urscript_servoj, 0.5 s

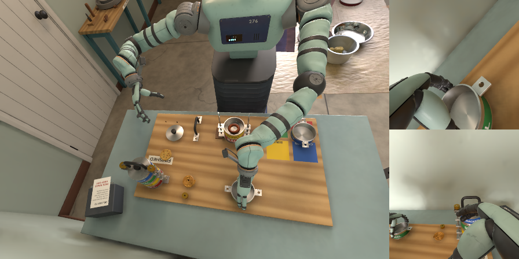R joints 11 72 17 122 100 -62 78, 482 -300 244, 20 74 -64, 97 -23 4, 81, tips 13 -17 100, 18 95 101, 3 95 102. L joints 84 17 -65 46 63 -70 73, 700 29 41, 0 0 -100, -100 -1 0, 81, tips 13 15 100, 18 -93 102, 3 -94 103. Torso joints 207. Base. Camera 835 16 775, -44 -25 -86, -17 97 -19
servoj([0.1891, 1.2619, 0.2919, 2.1328, 1.7471, -1.0858, 1.3614]) # right
rq_move(0) # right
set_thumb([0.013, -0.017, 0.100]) # right
set_index([0.018, 0.095, 0.101]) # right
set_middle([0.003, 0.095, 0.102]) # right
servoj([1.4617, 0.3045, -1.1296, 0.8055, 1.1067, -1.2223, 1.2783]) # left
rq_move(0) # left
set_thumb([0.013, 0.015, 0.100]) # left
set_index([0.018, -0.093, 0.102]) # left
set_middle([0.003, -0.094, 0.103]) # left
set_torso([0.207])
set_base([0.000, 0.000, 0.0000])

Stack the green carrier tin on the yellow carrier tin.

set_thumb([0.012, -0.017, 0.100]) # right
set_index([0.018, 0.096, 0.101]) # right
set_middle([0.003, 0.096, 0.102]) # right
rq_move(38) # left
set_thumb([0.012, 0.004, 0.105]) # left
set_index([0.018, -0.078, 0.107]) # left
set_middle([0.003, -0.082, 0.106]) # left
set_base([0.000, 0.000, 0.0002])
